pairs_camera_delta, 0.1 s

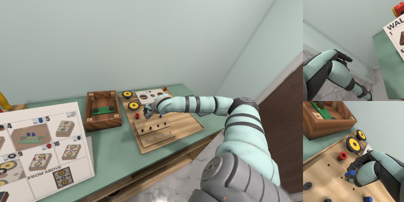R -25 90 626, -16 77 62, -44 -62 65, 7, tips 13 29 104, 20 48 105, 6 48 105. L -606 167 -25, -27 70 66, 77 57 -29, 61, tips 13 11 103, 13 -89 104, 5 -37 63. Base. Head -43 29. Camera 527, 16 -77 -62

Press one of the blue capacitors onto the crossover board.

R: position x=+0 y=+0 z=+0 grip=-7 thumb thumb_x=+1 thumb_y=+10 thumb_z=-3 index index_x=-1 index_y=-6 index_z=-2 middle middle_x=+0 middle_y=-5 middle_z=-2 | L: position x=+0 y=+0 z=+0 grip=+1 thumb thumb_x=+0 thumb_y=+0 thumb_z=+0 index index_x=+1 index_y=+0 index_z=+0 middle middle_x=+1 middle_y=+1 middle_z=+0 | base forward=+0 left=+0 turn_left=+0.0 | head pan=+0.1 tilt=+0.0
